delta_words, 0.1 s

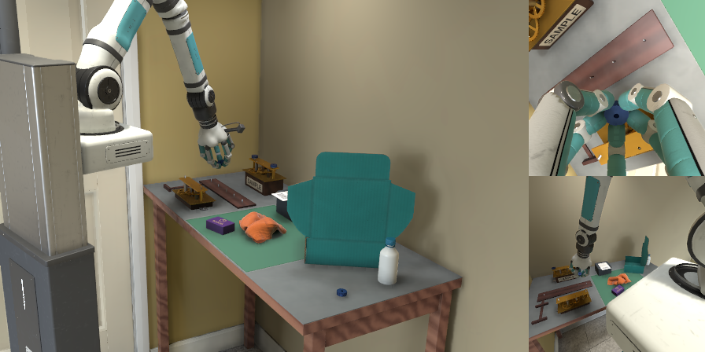R -135 514 1848, 22 92 32, -83 35 -43, 20, tips 0 -18 146, 16 -5 145, 10 14 145, -11 15 145, -17 -6 145. Camera 663, 1 29 96, 100 -2 0

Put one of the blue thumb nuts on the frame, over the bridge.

R left 53 down 1 away 30 tipnear 7 ccw 11 tipleft 3 close 15t500505497i493503496m496492495r503493496l508503496
